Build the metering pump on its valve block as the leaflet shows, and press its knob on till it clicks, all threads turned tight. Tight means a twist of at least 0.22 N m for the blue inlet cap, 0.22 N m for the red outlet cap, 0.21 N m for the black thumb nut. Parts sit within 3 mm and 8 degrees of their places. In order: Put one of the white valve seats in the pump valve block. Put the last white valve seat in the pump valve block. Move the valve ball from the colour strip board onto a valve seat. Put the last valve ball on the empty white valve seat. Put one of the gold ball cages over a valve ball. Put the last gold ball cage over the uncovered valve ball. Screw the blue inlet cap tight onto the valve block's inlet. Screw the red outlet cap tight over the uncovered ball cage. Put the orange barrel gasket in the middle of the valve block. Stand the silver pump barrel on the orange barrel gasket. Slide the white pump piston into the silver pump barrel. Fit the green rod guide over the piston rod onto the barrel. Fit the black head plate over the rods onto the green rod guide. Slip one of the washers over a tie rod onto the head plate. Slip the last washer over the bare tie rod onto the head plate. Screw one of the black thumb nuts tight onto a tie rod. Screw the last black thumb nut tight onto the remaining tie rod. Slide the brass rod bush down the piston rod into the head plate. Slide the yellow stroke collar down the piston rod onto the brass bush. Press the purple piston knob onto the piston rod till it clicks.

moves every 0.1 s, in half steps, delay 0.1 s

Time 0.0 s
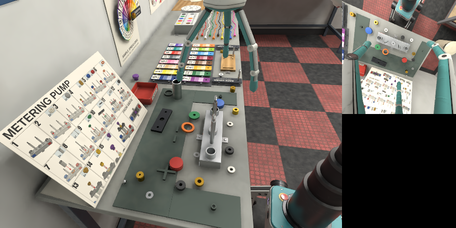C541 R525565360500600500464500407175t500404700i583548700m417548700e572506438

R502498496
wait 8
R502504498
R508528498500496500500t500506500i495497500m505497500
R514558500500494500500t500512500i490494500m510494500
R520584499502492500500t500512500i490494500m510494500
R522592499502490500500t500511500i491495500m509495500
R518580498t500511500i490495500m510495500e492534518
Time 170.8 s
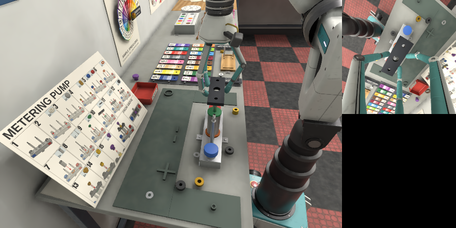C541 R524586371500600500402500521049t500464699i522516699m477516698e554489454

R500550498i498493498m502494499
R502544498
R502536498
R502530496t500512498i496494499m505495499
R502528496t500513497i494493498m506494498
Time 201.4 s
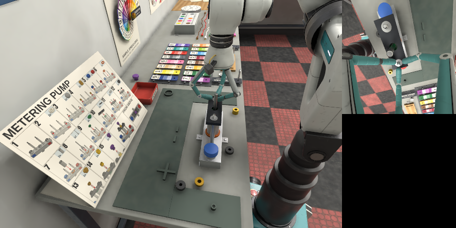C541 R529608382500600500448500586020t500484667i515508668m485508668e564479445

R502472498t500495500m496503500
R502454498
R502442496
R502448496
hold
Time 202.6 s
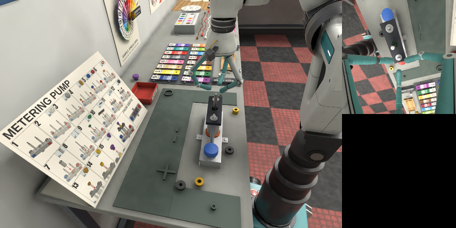C541 R529598382499600500448500586032t500478667i519511668m480511668e569478449

Rt500444529i549528530m452528530
Rt500445519i553531519m447531519
hold
Rt500483500i515509499m485509499
Rt500492499
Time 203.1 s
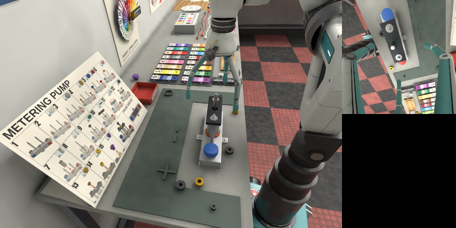C541 R530598382500600500448500586170t500411700i580546700m420546700e569478449

hold
R500494496t500503500i497498500m503498500
R500470496t500510500i492495500m508495500
R498440494500500498500t500512500i489494500m511494500e528494517
R494410486t500512500i490494500m511494500e530494515
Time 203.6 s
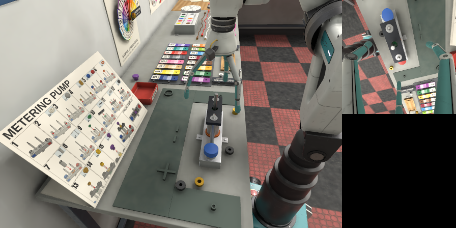C541 R529597382500600500448500586170t500409700i579546700m421546699e570478449

R487400470t500512500i490494500m511494500e508506516
R469428439t500512500i490494500m511494500e468508485
R452472411t500511500i490494500m511494500e431508446
R439512389t500512500i490494500m511494500e412504410
R437532379t500512500i489494500m511493500e410508396
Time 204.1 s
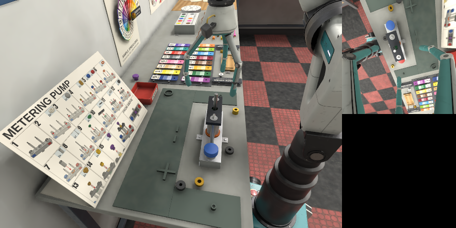C541 R525582374500600500449500586129t500429700i562536699m439536699e568478448

R437540377t500512500i489494500m511493500e413516392
R437540379t500512500i489494500m511493500e421522394
R437542381t500512500i489494500m511494500e425530394
R439542383498500502500t500512500i490494500m511494500e432536396
R439542383t500512500i490494500m510494500e435542393
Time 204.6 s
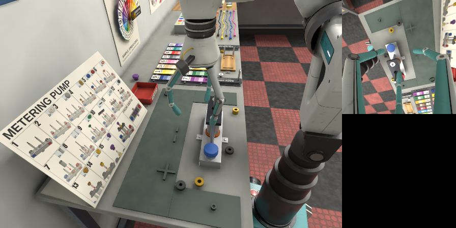C541 R510590347501600501449500586086t500451700i543525699m458524699e547483419

R439546383t500512500i490494500m510494500e440550395
R443560393t500512500i490494500m510494500e444556399
R454580409t500504499i495497499m505497499e448562409
R469604439t500518495i478487494m522487494e456558429
R485618466t500502500i497498500m502499500e455564459
